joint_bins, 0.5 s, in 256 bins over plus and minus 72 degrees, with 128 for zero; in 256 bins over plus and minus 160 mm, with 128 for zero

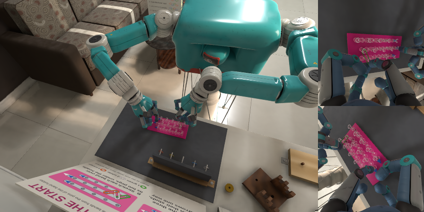R joints 65 68 -49 105 -74 72 -40, 474 -209 39, 3 52 -85, -3 -85 -52, 7, tips 0 0 123, 20 0 91, 0 19 91, -19 0 91. L joints 97 22 -73 93 -102 67 51, 450 -114 45, 22 -40 -89, 68 -59 43, 0, tips 0 3 120, 19 0 91, 0 -8 122, -19 0 91. Torso joints 291. Base. Camera 831 -58 649, -56 -21 -80, -27 96 -6

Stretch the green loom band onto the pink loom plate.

128 128 128 128 128 128 128 15 128 128 128 128 128 128 128 128 128 128 128 128 139 127 115 136 121 128 86 0 128 128 128 128 128 128 128 128 128 128 128 128 127 128 128 128
